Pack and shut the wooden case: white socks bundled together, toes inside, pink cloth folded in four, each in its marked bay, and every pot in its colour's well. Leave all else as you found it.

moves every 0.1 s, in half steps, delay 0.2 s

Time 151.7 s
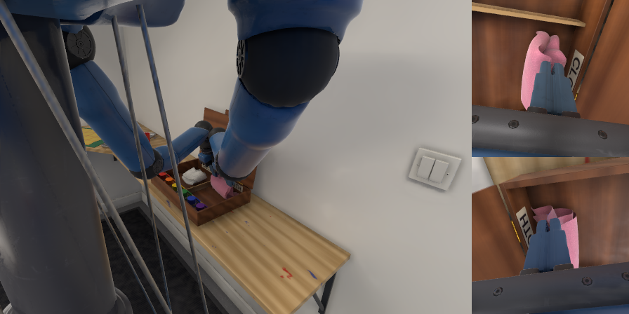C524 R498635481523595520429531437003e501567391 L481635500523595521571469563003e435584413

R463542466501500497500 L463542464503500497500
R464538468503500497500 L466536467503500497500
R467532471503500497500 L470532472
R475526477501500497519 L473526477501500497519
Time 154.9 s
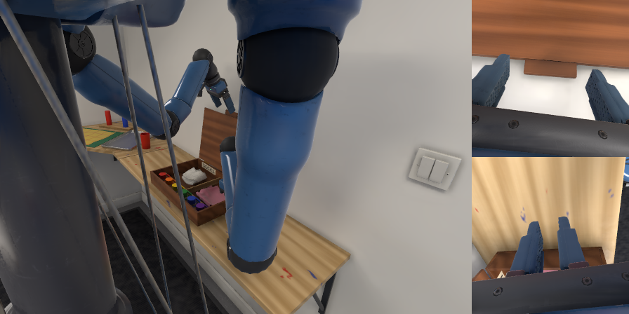C524 R507626429511599510426515434022e513591347 L491559525538586534436498577094e446557445

L500502500
hold
L501504502
L506516504
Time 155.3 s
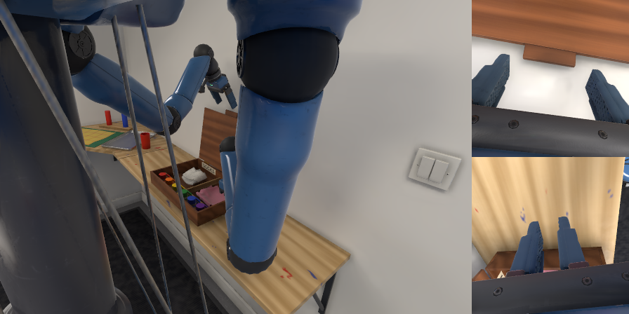C524 R507626429511599510426515434022e513591347 L492558525539585535433500575094e446556445

L511528509
L515536514
L516538516
L515534514
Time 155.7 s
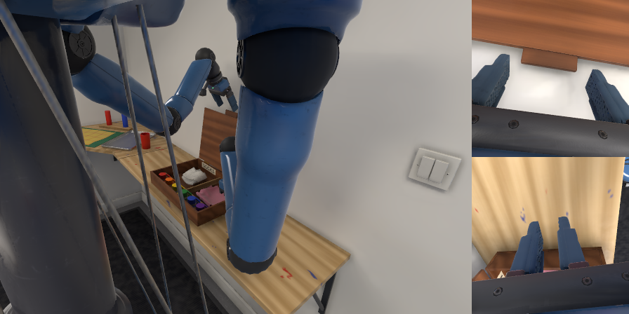C524 R507626429511599510426515434022e513591347 L494563527538586535434499575094e446556445

L512528511
L506516504
L502506499
hold
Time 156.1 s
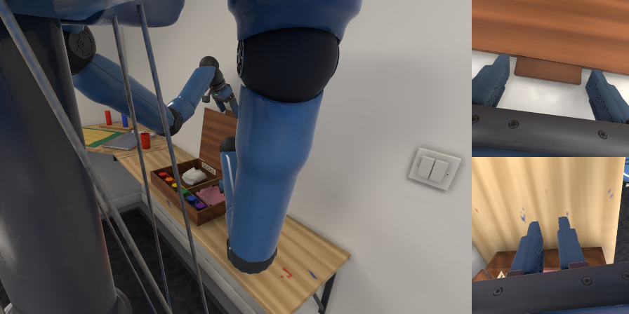C524 R507626429511599510426515434022e513591347 L497568530538586535434499575094e447557444

L499500498499500498476
hold
hold
hold
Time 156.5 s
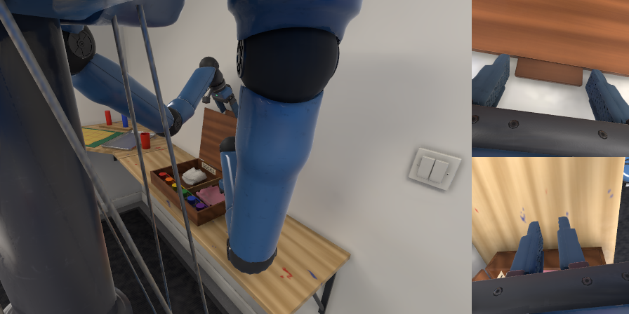C524 R507626429511599510426515434022e513591347 L497568530539585535434500575087e447557444

hold
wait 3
L482502483
L459500465502500499500
L440504448502500499500
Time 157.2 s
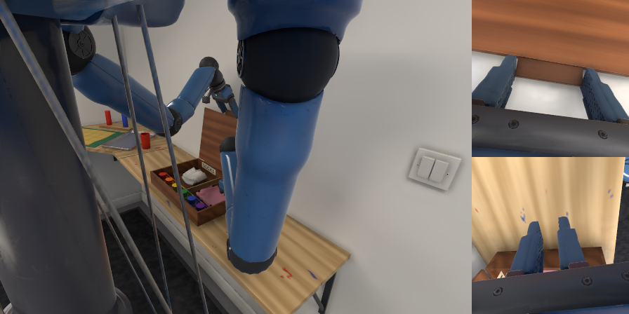C524 R507626429511599510426515434022e513591347 L496568529539585535434500575080e446558443

L426512436502500499500
L422522431502500499500
L423530433500500500500
L426542436500500500500
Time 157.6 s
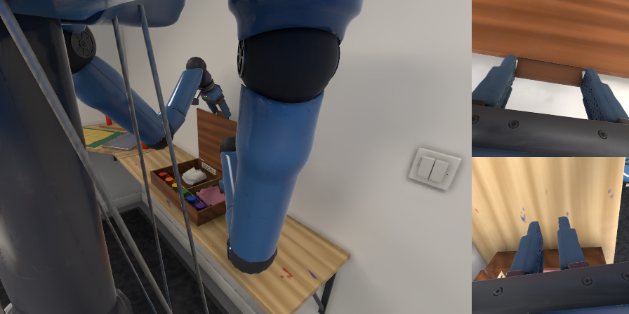C524 R507626429511599510426515434022e513590347 L483568517542583537434500575080e437571434

L431550439500500500500
L434560442500500500500
L437568445500500500500
L440574448500500500500
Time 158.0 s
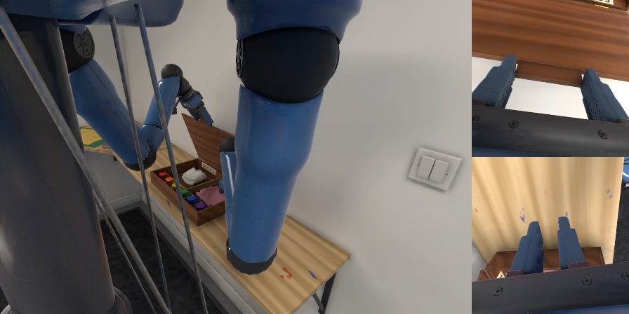C524 R507626429511599510426515434022e513590347 L466574502544581539434500575080e427582419

L444580453502500499500
L449584456
L452586459502500499500
L456588462501500497500
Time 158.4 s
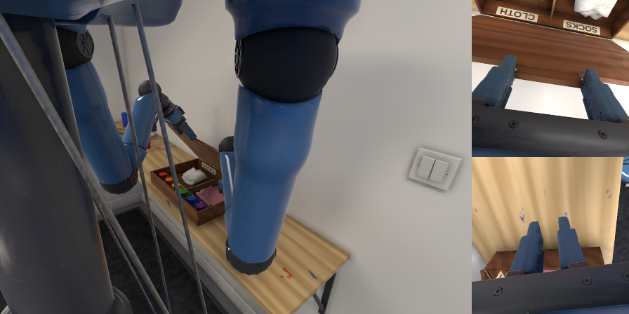C524 R507626428511599510426515434022e513591347 L452588490546579541433500575080e420590399

L461592465501502497500
L465596470503500497500
L470598474503500497500
L476598479501500497500
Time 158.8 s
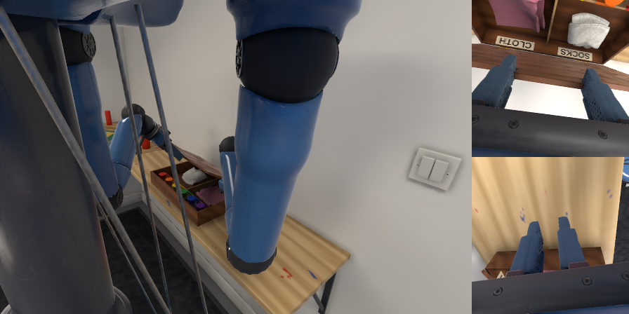C524 R507626429511599510426515434022e513591347 L441606481548577542434500575080e419592380

L480596484501498497500
L487582487502500499500
L493560492502500499500
L496544495
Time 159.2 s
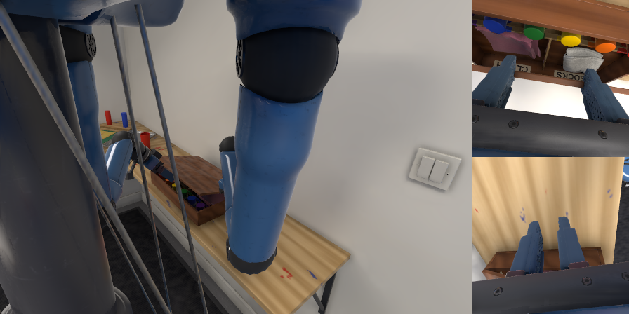C524 R507626429511599510426515434022e513591347 L436627476550574544434500575080e420592372

L497534497
L497524497
L499514498
L499510498500500500500
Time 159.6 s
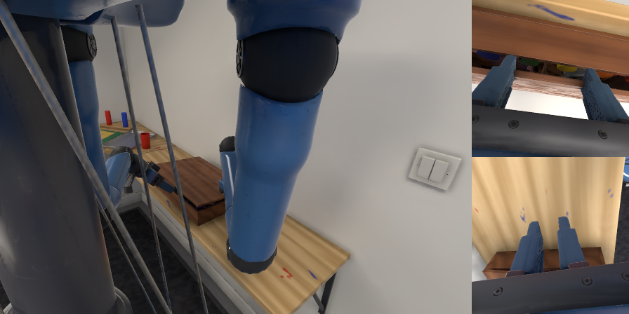C524 R507626429511599510426515434022e513591347 L435635475551574545434500575080e421592371

L499510498
L499510498
L499510498
L499510498
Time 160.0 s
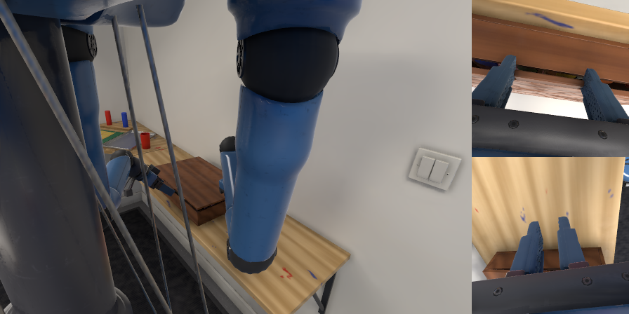C524 R507626429511599510426515434022e513591347 L435638475551573545434500575080e421592371

L499510498
hold
hold
hold
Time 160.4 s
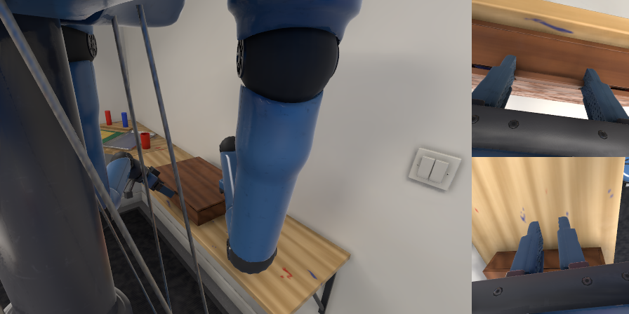C524 R507626429511599510426515434022e513591347 L435640475551573545434500575080e421592371

L499502498500500500514
hold
hold
hold
hold
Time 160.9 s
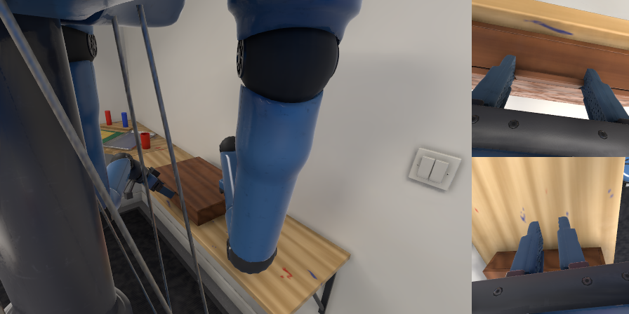C524 R507626429511599510426515434022e513591347 L435640475551573545434500575094e421592370

hold
L494490496
L485466486499500503500
L478438480494500508500
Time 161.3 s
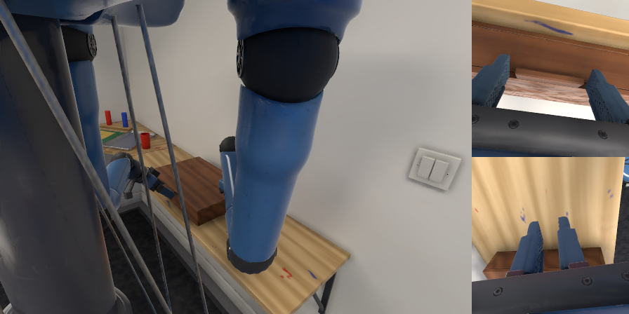C524 R507626429511599510426515434022e513591347 L434638475551573545434500575094e421592370

L476412479486500515500
L479410482481498519500
L485432486483498518500
L491460492489500512500
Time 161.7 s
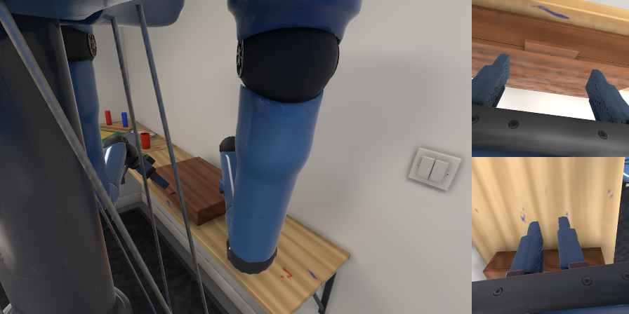C524 R507626429511599510426515434022e513591347 L429621470543582539433500574094e421592372

L497484499
hold
hold
hold
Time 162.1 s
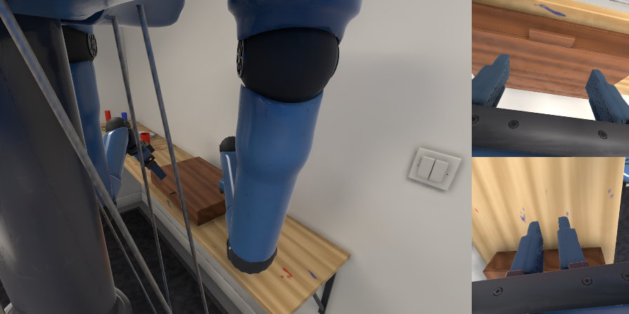C524 R507626429511599510426515434022e513591347 L428615469538586535433499574094e420592375

hold
hold
hold
hold
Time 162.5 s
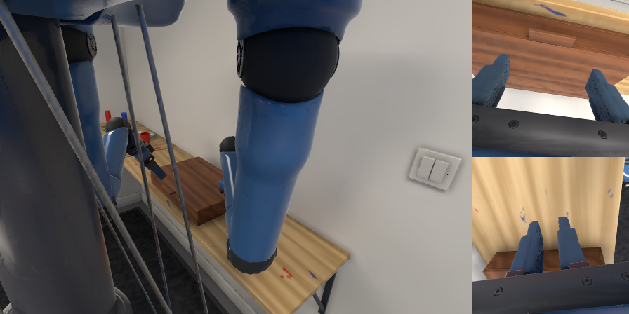C524 R507626429511599510426515434022e513591347 L428615469538585535433500574094e420592375

hold
hold
hold
hold
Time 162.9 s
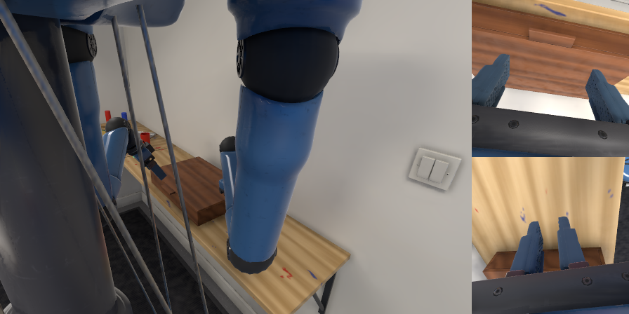C524 R507626429511599510426515434022e513591347 L428615469538585535433500574094e420592375

done
